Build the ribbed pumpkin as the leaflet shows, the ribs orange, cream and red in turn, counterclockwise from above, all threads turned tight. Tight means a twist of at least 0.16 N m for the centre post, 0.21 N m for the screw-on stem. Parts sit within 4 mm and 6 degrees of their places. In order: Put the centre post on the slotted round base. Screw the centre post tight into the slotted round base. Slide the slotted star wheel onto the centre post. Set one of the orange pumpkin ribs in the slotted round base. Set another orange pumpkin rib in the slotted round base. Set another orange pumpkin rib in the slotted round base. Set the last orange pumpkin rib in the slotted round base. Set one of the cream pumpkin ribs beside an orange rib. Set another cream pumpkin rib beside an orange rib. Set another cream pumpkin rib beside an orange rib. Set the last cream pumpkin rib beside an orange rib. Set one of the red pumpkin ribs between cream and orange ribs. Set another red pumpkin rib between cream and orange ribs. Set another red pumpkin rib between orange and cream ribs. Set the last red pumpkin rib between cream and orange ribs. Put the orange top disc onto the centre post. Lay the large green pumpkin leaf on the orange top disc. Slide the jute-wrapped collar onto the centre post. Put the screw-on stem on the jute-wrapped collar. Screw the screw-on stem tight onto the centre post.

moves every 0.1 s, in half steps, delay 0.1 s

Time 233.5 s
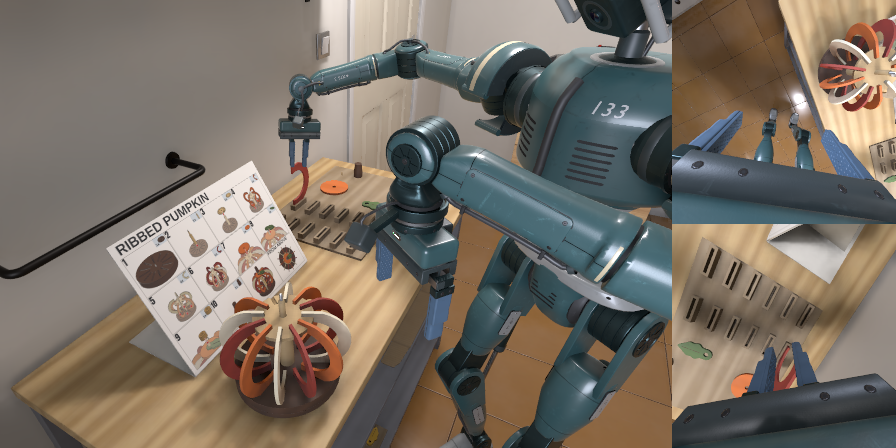C533 R470634541492599487401491492024e548564547 L522601357500600500459500591110e582561315

R489506571493576489500
R491508565495570490500
R493506549496552492500
R495504530498532495500
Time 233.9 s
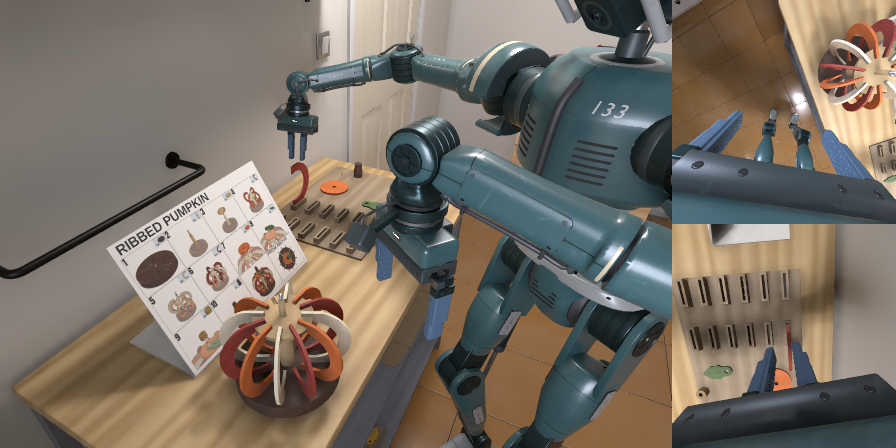C533 R468636555493599487409499541024e544567545 L522601357500600500459500591110e582561315

R497502514499514497500
R499500504
hold
R500500500502500501500
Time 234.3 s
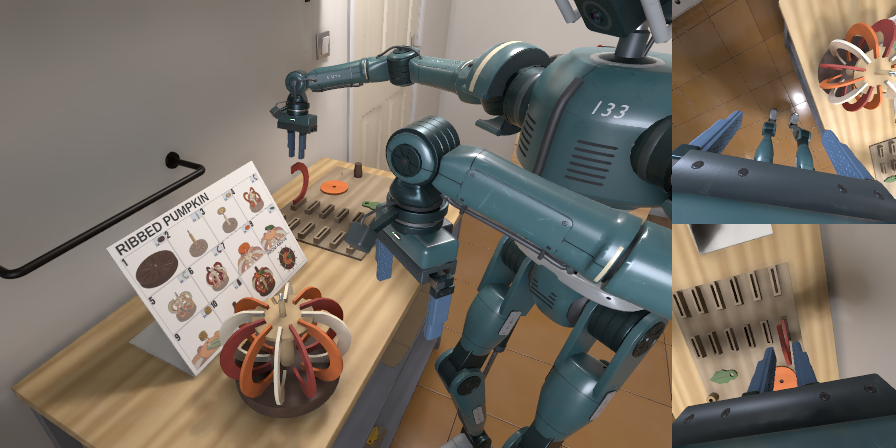C533 R468636556493599486412500547024e543568545 L522601357500600500459500591110e582561315

hold
hold
hold
R504520501500502500500
R505542504502502501500
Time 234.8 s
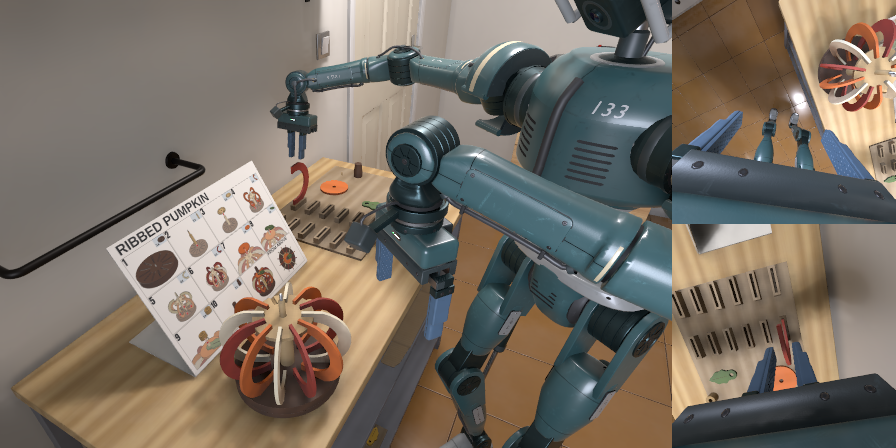C533 R468636556493599487412500547024e543568545 L522601357500600500459500591110e582561315

R503552503
R502548501
R503530499
R500510500
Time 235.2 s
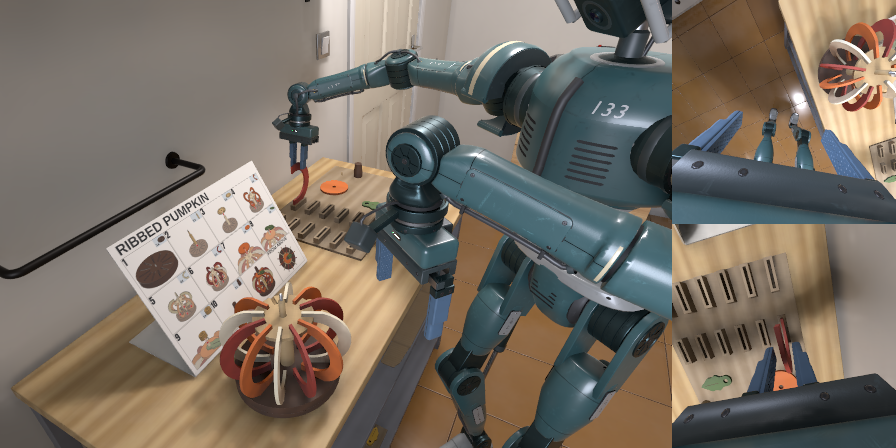C533 R469646557492599488412499548024e542570544 L522601357500600500459500591110e582561315

hold
hold
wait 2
R500500500500500500476
hold
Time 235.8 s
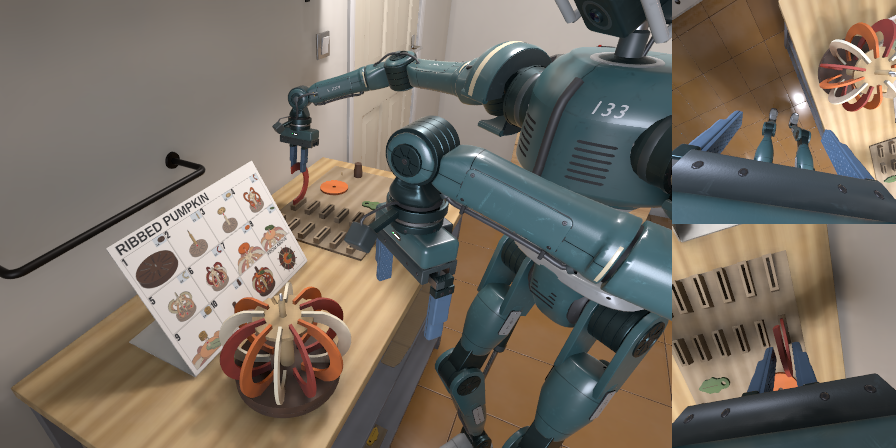C533 R469647557492599488412499548022e542570544 L522601357500600500459500591110e582561315

hold
hold
hold
hold
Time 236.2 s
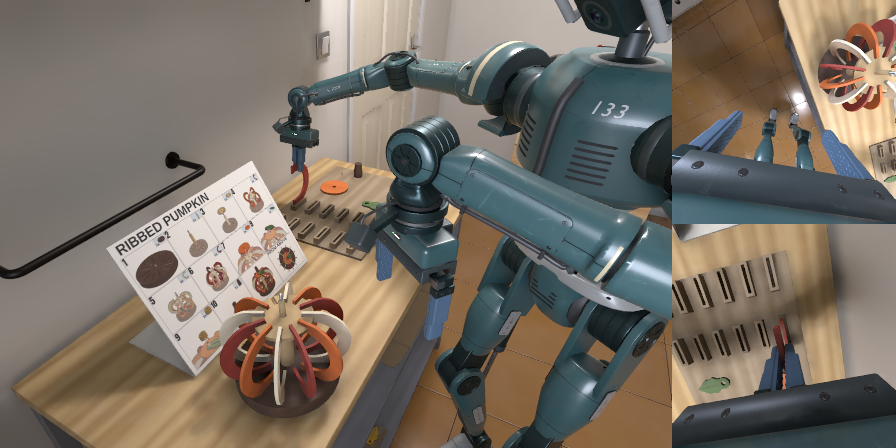C533 R469647557492599488412499548006e542570544 L522601357500600500459500591110e582561315

R500490500
R500472500
R501446496
R500422487500498500500
R505416462500494500500
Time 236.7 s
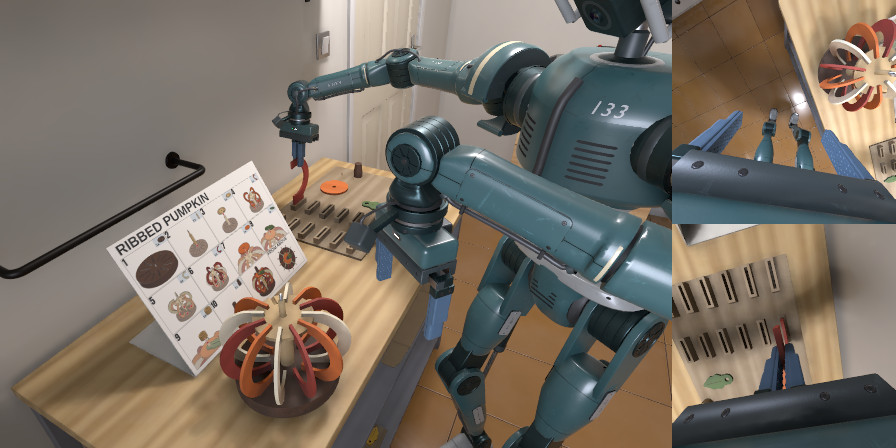C533 R469639556492599488412499548006e545567546 L522601357500600500459500591110e582561315

R512430426502486501500
R517454395503480499500
R519480377503478499500
R517496372501476498500
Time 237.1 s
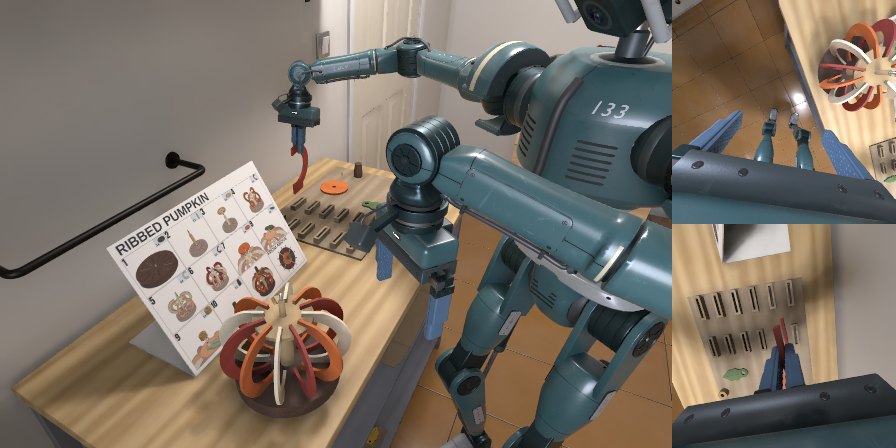C533 R471626539494599489407498538006e549563548 L522601357500600500459500591110e582561315

R513500371501474498500
R509500369500474500500
R507500369500474500500
R505500370503474499500
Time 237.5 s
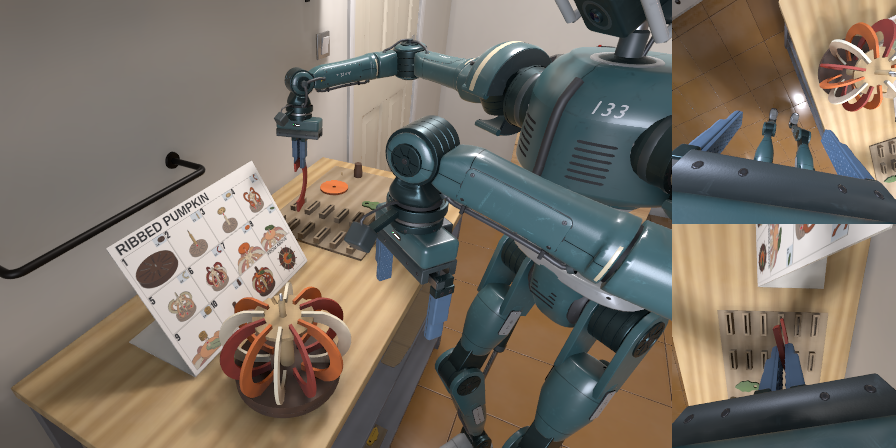C533 R474625511496599490402498520006e543566545 L522601357500600500459500591110e582561315

R498500372502474501500e441528457
R494500370500474500500
R493498372500472500500
R493500372501472498500
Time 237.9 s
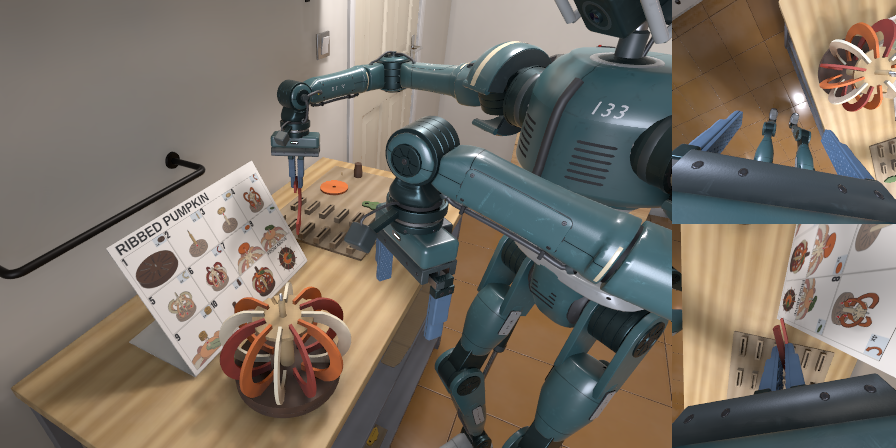C533 R473625482498600490400498500006e530573534 L522601357500600500459500591110e582561315

R489500371500474500500
R487500372500474500500
R482498372500472500500
R474500373502472501500
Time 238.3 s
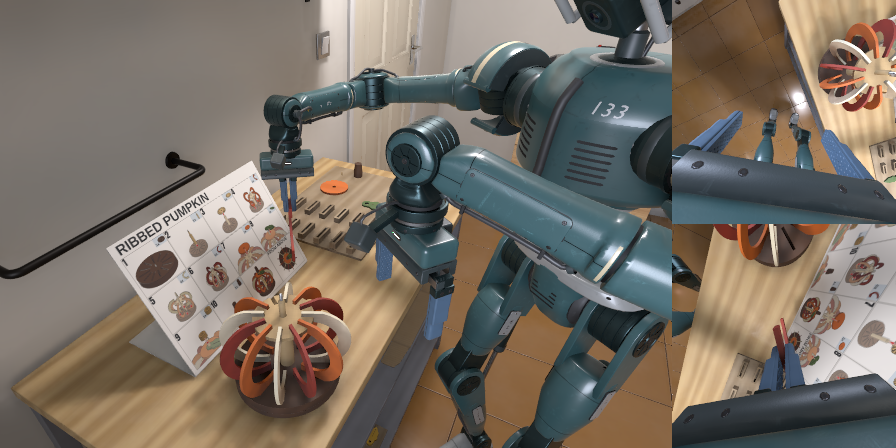C533 R470625455501600491402499479006e516578514 L522601357500600500459500591110e582561315

R467500375502472501500
R463502378500472500500
R464508383496472499500
R472526401492478497500
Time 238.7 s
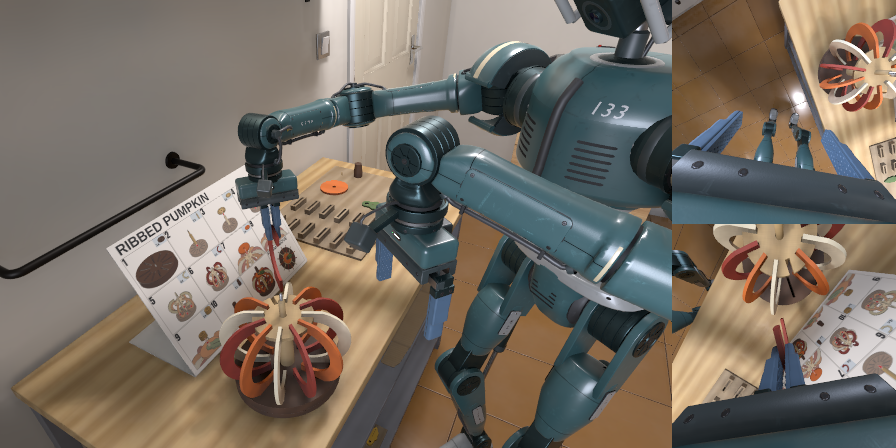C533 R463626428504600492409500459006e508578486 L522601357500600500459500591110e582561315

R487550431487488495500
R497562461485496495500
R504556478485500495500
R504538489491500497500
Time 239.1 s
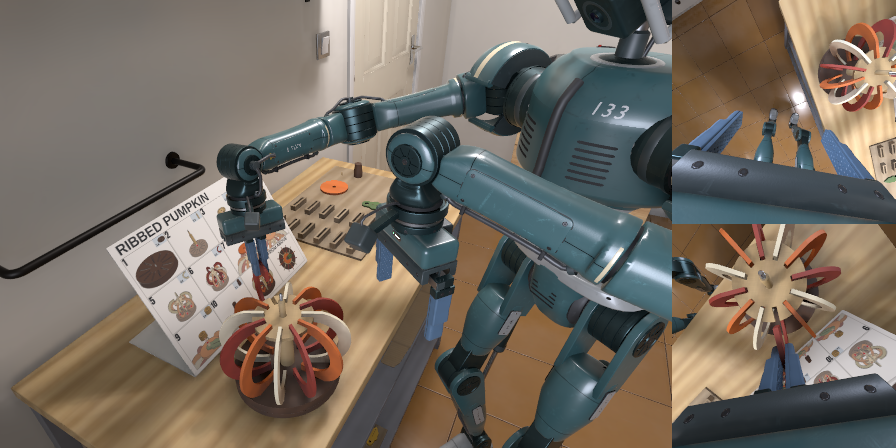C533 R461636414509598484413500451006e509583476 L522601357500600500459500591110e582561315

R501518496496500499500
hold
hold
hold
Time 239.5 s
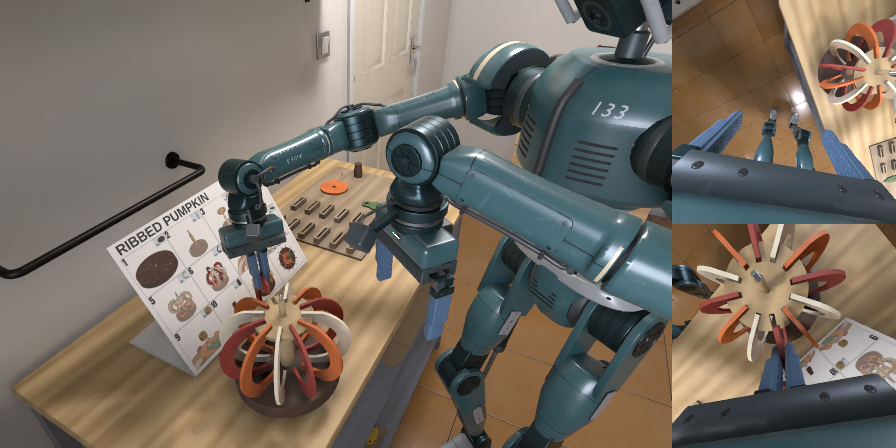C533 R461639413510598482413499451006e509584476 L522601357500600500459500591110e582561315

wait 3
R505502498
R508506496
R510508497
R510508497
